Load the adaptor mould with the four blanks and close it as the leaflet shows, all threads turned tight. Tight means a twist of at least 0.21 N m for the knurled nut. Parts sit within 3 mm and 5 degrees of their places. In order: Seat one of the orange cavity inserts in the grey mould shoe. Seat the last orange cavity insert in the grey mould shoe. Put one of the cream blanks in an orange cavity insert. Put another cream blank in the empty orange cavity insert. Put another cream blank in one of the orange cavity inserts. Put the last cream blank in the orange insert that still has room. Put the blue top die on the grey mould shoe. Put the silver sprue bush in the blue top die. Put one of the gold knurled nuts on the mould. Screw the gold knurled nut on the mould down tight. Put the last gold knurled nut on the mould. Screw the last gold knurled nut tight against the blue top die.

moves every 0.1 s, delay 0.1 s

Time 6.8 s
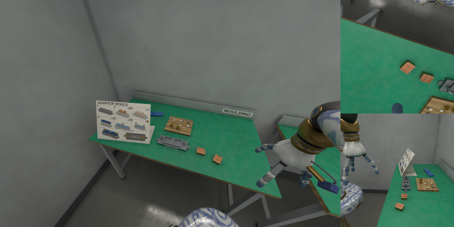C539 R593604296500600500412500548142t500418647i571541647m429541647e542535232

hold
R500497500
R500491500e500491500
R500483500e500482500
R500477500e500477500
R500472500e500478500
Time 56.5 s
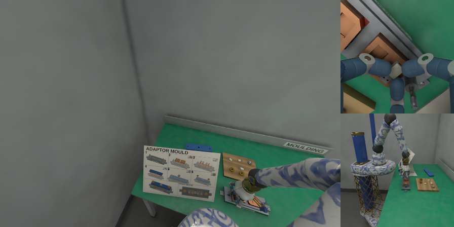C539 R595693299500600500400500501015t500484632i513507632m487508632e595555267

Ri501501500m499501500
Rt500498500i502501500m498501500
hold
Ri502502501m498501500
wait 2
R500488500t500497500i503502500m497501500
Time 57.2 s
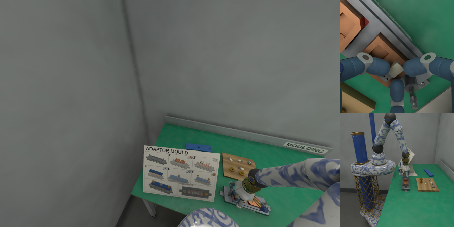C539 R595693299500600500400500501020t500482632i516509632m484509633e595555267

R501476502500501500500
R504470514500506500500i502501500m498501500
R509473530500512500500
R514485547500518500500
R517498558500522500500e514521527
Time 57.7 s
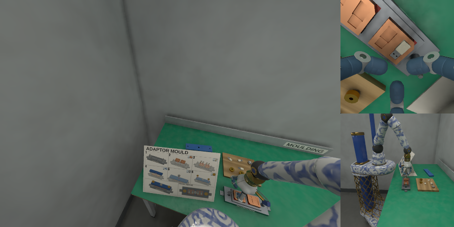C539 R597682305500600500400500509026t500479632i518510632m482510633e592551261

R519507563500524500500e516529536
R519511563501525500500
R519512562501524500500
R518512560501522499500
R516512553501518499500
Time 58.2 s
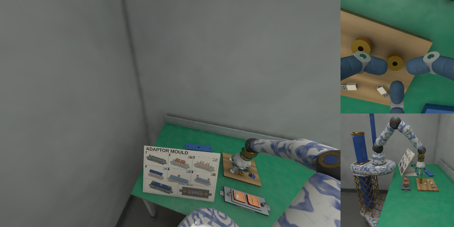C539 R606684336499600499413500549026t500479632i518510632m482510633e599566278

R513512543501514499500
R510513530501509499500
R506513518501505499500
R503509508
R502503502501501499500
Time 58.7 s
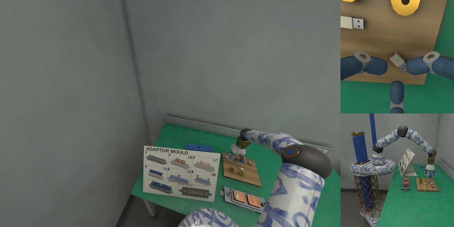C539 R612691356499600499426500568026t500479632i518510632m482510633e599581292

hold
hold
R500508499500498500500
R500515499500497500500
R500517499
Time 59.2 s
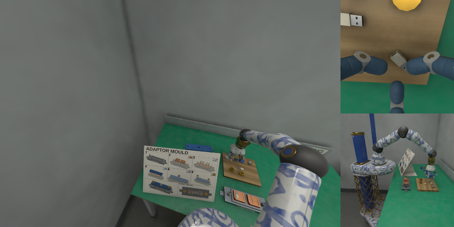C539 R613693357500600500426500568026t500479632i518510632m482510633e599582293

R500513500
R500507500
hold
hold
Rt500505500i496498500m504498500
R500500500
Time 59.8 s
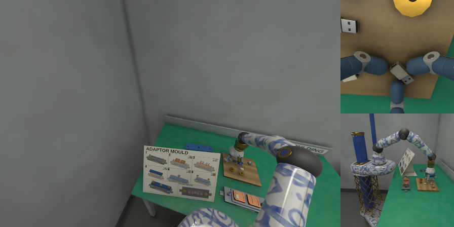C539 R613698357500600500425500566026t500479632i518510632m482510633e600585294

Rt500505500i496498500m504498500
Rt500499500i499500500m501500499
Rt500501499i498499498m503498498
hold
Ri498499499
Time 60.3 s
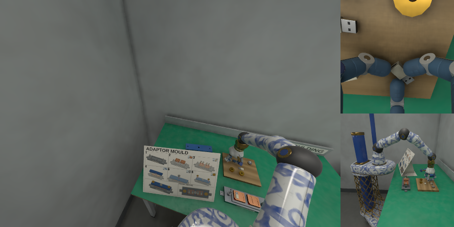C539 R613698357500600500425500566018t500483632i514508632m486508632e600585294

hold
hold
R500489500
R501480496500502500500
R502477480500507500500
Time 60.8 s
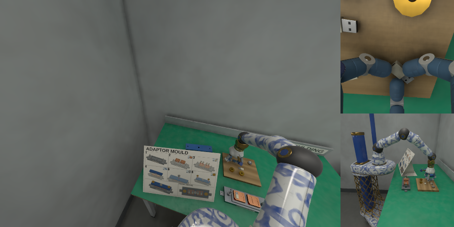C539 R613697357500600500425500566016t500484631i514508632m486507632e599584293

R504480462500514500500
R506484447500520500500
R507488441500523501500
R507490439499526501500
R507491438499528501500
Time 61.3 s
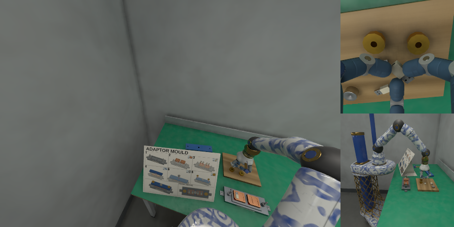C539 R615687337501600501445499584016t500484631i514508632m486507632e598567281

R506492438499528501500
R507492439499526501500
R507493440499524500500i498499499
R506496444499521500500
R504505458499515501500
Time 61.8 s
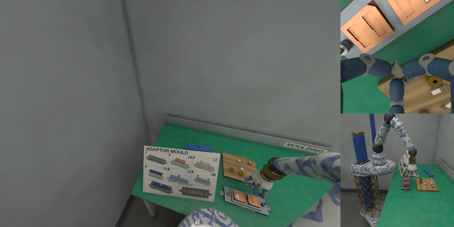C539 R618683305500600501490499600016t500484631i514508632m486507632e594554264

R503514472499510501500
R502519487
R501517496
R500511500
hold
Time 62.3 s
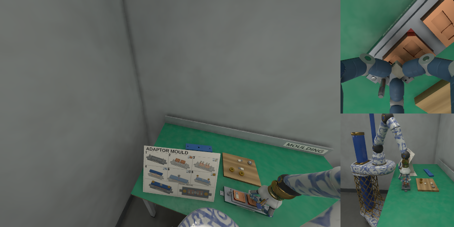C539 R620689292500600500506500600016t500484631i514508632m486507632e597555262

hold
hold
R501502500500498500500
R501505500500496500500
R501505500500496500500
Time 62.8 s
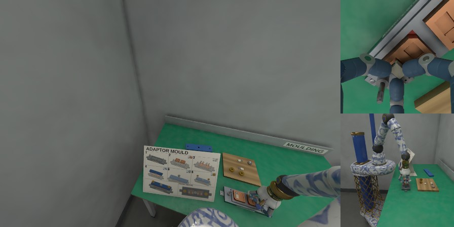C539 R620691292500600500504500600016t500484631i514508632m486507632e597555263

R501504500
hold
R500501500
hold
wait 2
Ri499500500m501500500
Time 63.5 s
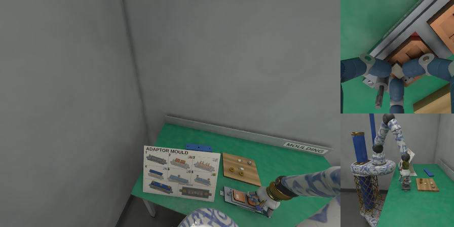C539 R620693292500600500502500600016t500484631i514508632m486507632e598557263

Rt500499500i501500500m499500500
Ri501501500m499501500
hold
Rt500499500i501501500m499501500
Rt500499501i501501501m499501501
R500498500t500497501i503502501m497502501
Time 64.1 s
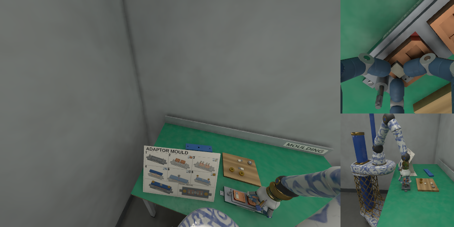C539 R620693292500600500502500600018t500483632i515509632m485508632e598557263

R500488500t500497501m497502501
R500479503500502500500i503501500
R502479520500510500500
R504485541500520500500t500499500
R506494557500529500500
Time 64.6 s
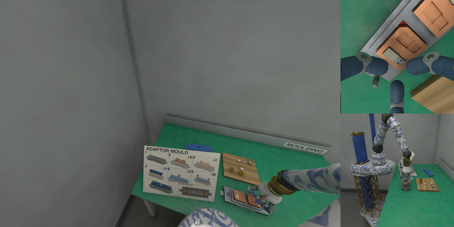C539 R621685297500600500511500599025t500480633i518510632m482510633e595553262

R507500563500534500500e498519537
R507504565500537500500
R507505565500539500500
R507505564500538500500
R507506562501535499500
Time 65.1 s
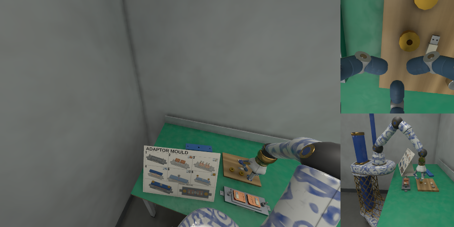C539 R624686330499600499569501572026t500479633i518510632m482510633e593563281

R506507553501528499500
R505508544501521499500
R504510530501514499500
R503512518501508499500
R502508507
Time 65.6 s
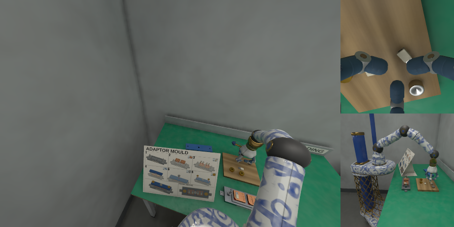C539 R627690353500600499592500539026t500479633i518510632m482510633e590579298

R500503502501501500500
hold
hold
R501507500500498500500
R502514500500496500500
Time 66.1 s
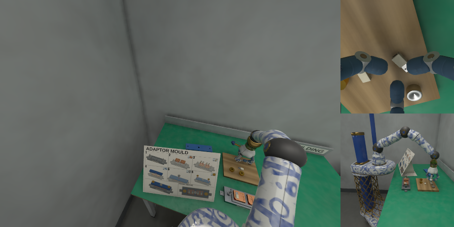C539 R627692354500600500593500537026t500479633i518510632m482510633e590581299

R501517500
R500514500
R500507500
hold
hold
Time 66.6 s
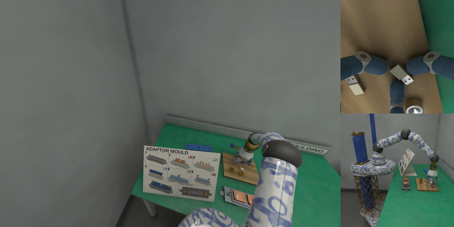C539 R627698354500600500591500540026t500479633i518510632m482510633e592586300

Rt500505500i496498500m505497500
R500500500
Rt500505500i496498500
Rt500500499i499500500m502499499
Rt500501499i497499499m503499498
Ri498499498
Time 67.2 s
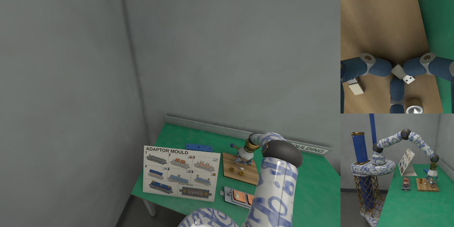C539 R627698354500600500591500540017t500484632i515508633m486508633e592586300

Ri497499498m503499498
hold
hold
R500488500500499500500
R499476497500496500500
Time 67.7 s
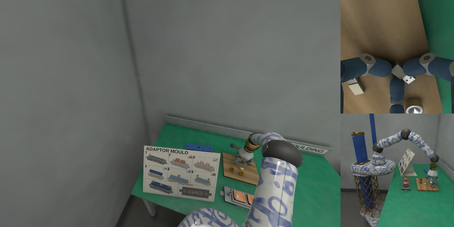C539 R627698354500600500591500540016t500484632i515508632m487507632e592586300

R496470482500489500500
R492472465500481500500
R489481449500473500500
R486492440499468500500
R485499436499466500500
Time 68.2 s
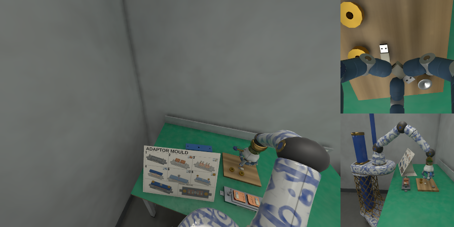C539 R625686342501600501578499563016t500484632i515508632m487507632e590569290

R484501434499465500500
R484501434499465501500i498499499
R485502437499468501500
R487504445499474501500
R489506455499480500500
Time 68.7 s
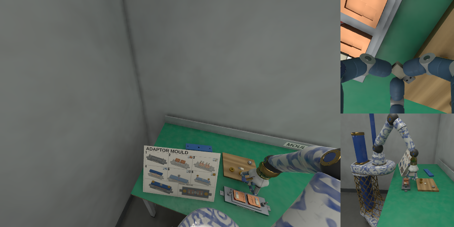C539 R617686308501600501528499596016t500484632i515508632m487507632e591555271

R493508469499487500500t500501499
R495510481499493501500i497500499
R498507491
R500503497500499500500t500501500
hold
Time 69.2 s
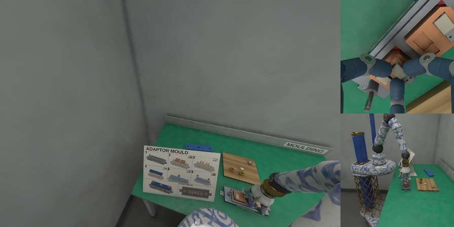C539 R613690293500600500506500600016t500484631i515508632m487508632e593553265

hold
R501503500499500498500
R502506500499500496500
R501507501
R500504500
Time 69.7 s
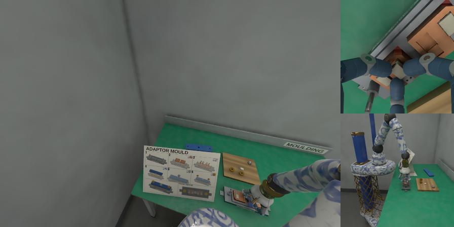C539 R613691293503600500506500600016t500484632i515508632m487508632e592554268

R500502500
hold
R500500500
hold
Ri498500500m502499499
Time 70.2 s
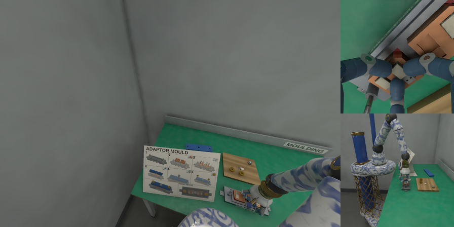C539 R614693293504600499506500600016t500484632i515508632m487508632e592555269

Ri499500500m501500500
Rt500499500i501500500m499500500
Rt500498500i501501500m499501500
Ri502501500m498501500
Rt500498500i501501500m498501500
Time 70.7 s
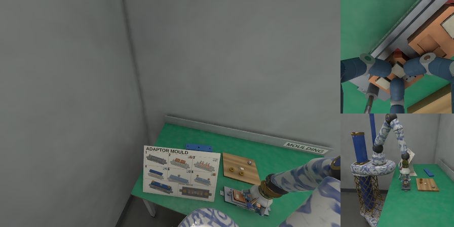C539 R614693293504600500506500600017t500483632i515508632m486508632e592555269

Rm498501500
Rt500499501
hold
hold
R500489500t500497500i502501500m498501500
